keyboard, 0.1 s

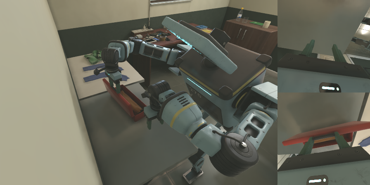R -146 534 693, 0 100 1, -59 -1 80, 70. L 77 576 458, 0 100 0, 90 0 44, 60. Base. Camera 719, -1 64 77, 100 1 0

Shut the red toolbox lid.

R> d8 r1 w5 x4
